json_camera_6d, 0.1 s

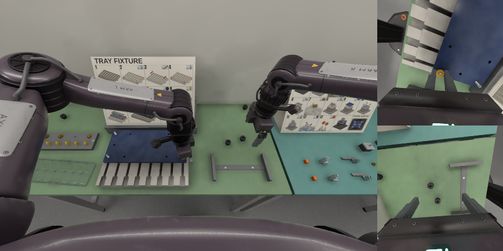R 259 25 636, 0 59 81, 0 81 -59, 110. L -25 118 636, 1 58 81, -26 -78 57, 19. Base. Head 0 54. Camera 667, 0 -58 -81
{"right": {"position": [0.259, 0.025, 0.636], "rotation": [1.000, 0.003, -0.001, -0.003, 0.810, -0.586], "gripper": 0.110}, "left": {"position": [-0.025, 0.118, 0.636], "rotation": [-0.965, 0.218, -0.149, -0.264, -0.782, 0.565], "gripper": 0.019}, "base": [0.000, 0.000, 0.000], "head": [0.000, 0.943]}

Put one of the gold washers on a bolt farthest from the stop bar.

{"right": {"position": [0.259, 0.025, 0.636], "rotation": [1.000, 0.003, -0.001, -0.003, 0.810, -0.586], "gripper": 0.110}, "left": {"position": [-0.025, 0.121, 0.640], "rotation": [-0.964, 0.218, -0.149, -0.264, -0.781, 0.565], "gripper": 0.000}, "base": [0.000, 0.000, 0.000], "head": [0.000, 0.943]}
